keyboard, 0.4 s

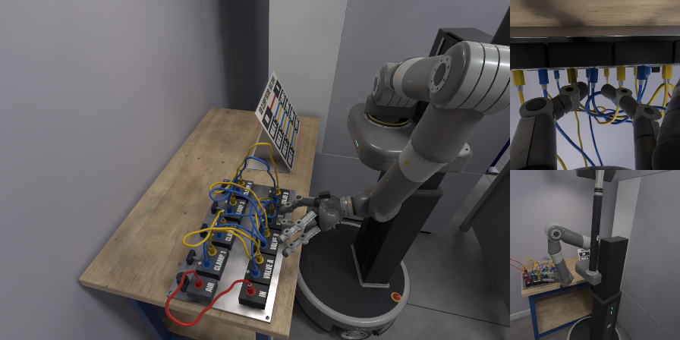R 77 661 550, -93 34 14, -18 -9 -98, 18, tips 0 -22 176, 30 121 160, 0 19 178, -30 124 157. Base. Camera 747, -1 65 76, 100 2 0

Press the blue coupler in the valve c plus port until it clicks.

> a26 f2 w5 z2 index 0 0 1
